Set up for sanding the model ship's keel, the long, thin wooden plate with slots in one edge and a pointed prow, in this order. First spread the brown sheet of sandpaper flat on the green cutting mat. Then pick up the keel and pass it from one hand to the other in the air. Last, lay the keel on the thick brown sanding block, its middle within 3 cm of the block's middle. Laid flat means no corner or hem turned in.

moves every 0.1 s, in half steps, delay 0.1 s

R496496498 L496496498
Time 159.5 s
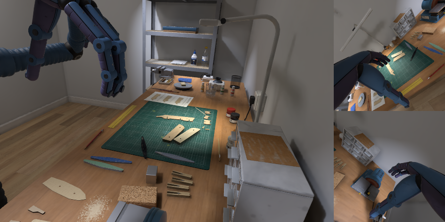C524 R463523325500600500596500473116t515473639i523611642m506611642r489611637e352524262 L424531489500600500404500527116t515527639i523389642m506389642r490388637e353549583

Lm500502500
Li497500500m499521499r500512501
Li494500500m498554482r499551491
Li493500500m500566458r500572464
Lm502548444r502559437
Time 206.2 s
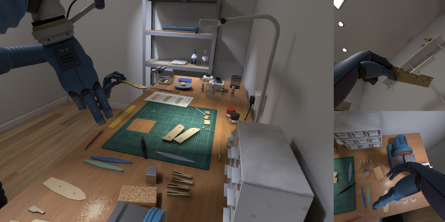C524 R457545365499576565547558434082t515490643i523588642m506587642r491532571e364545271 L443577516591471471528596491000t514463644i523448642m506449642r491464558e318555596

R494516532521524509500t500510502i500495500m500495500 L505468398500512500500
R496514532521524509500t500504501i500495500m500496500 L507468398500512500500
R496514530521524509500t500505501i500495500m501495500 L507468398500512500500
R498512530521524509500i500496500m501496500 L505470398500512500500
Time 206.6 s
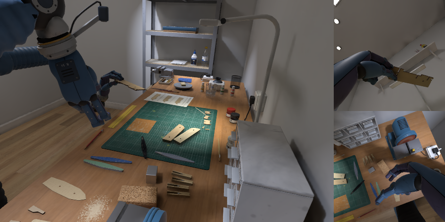C524 R457549373507565576530571437065t515501643i523581642m506581642r491532571e365552272 L444571494588471463527596488000t515463644i523448642m506449642r491464558e330557593

R498510530521524509500t500504500i500495500m500495500 L505470398500512498500
R500508530522524507500t500504500i500496500m500496500 L505470398502512498500
R500508528522524507500t500504500i500495500m500495500 L505468398502512500500e577508465
R500506528521524509500t499505501i500496500m500496500 L505468398500512500500e581502461
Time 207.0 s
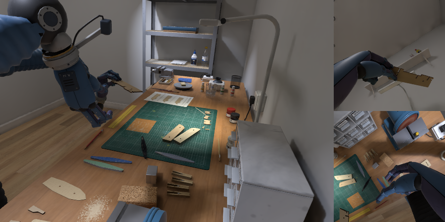C524 R458551380518553583514582445055t515506644i523575642m506575642r491532571e365558273 L446565471584471455526596486000t515463644i523448642m506449642r491464558e345560587

R502506528521524509500t499505500i500495500m500495500 L505468398500512500500e581504457
R504506528521524509500t500505500i500496500m500496500 L505472400500512500500e579508453
R504504528521522509500t500504500i500495500m500495500 L504474410500512500500e571506455
R502500528522522507500i500499500m500499500 L503476426500510500500e559502460
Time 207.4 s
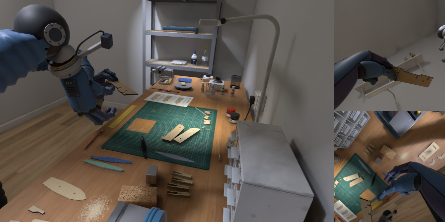C524 R460553387530541586499591458042t515513644i523570642m506569642r491532571e366565275 L447560449580471448524596484000t515463644i523448642m506449642r491464558e361561578

R500502526518520507500t500511501i500495499m500495498r500500498 L502480444500506500500e546502467
R501502520516518507500t500501500i500498500m500498500r500500499 L501486462500504500500
R501502512510512505500t500502500i500497500m500497500r500500501 L497490478
Rt500510500i500495499m500496499r500500499 L497494490
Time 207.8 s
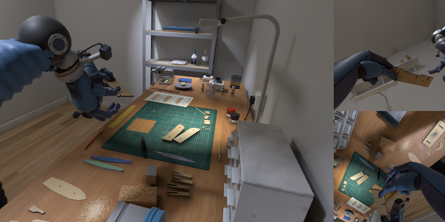C524 R462554393541531586488595471030t515520645i523565642m506565641r491532569e367570278 L448556436577471444523596483000t515463644i523448642m506449642r491464558e371561572

R496494500t500501500i500499500m500499500r500500501
hold
Rr500500501
hold
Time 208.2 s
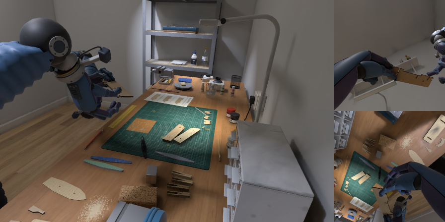C524 R462554394543530585486595473027t515521645i523563642m506563641r491531571e367571278 L448556435577471443523596482000t515463644i523448642m506449642r491464558e372561571

R498496498
R496494498
R496492498
L498496498
hold
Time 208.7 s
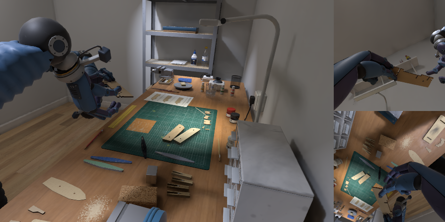C524 R462553393543530585487595473029t515519645i523564642m506564642r491532571e367570278 L448556435577471443523596483000t515463644i523448642m506449642r491464558e372561571

hold
R499500508502502502500t500501500i500499500m500499500
R503502518504504506500t500504501i500498500r500500499
R506504526503506508500t501515500i499494498m500494498r500500497
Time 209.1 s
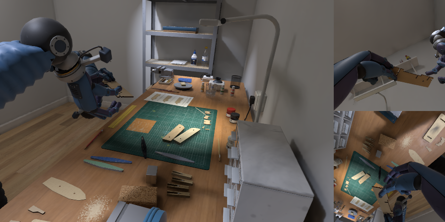C524 R462554395543530585485595474028t515520645i523563642m506563642r491532571e368570278 L448556435577471443523596483000t515463644i523448642m506449642r491464558e372561571

R508502529503504508500t500502499i500498500m500498500r500499500
R508500529502502506500t500501499i501497501m500497501r500500501
R510500525t500499499i501498501m500497501
R508498523t500502500i500496500m500496500
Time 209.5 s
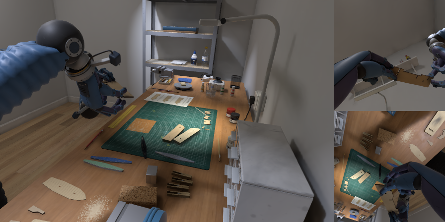C524 R465555401544531584479595476018t515526644i524559642m506559642r491531570e371570284 L448556435577471443523596482000t515463644i523448642m506449642r491464558e372561571

R507498515t500507500i499497499m500498499r500500499
R502496506t500512499i499495498m500496498r500500496
R498496502t500499500i500499500m500499501r500500501
Rt500498500m500500501r500500502
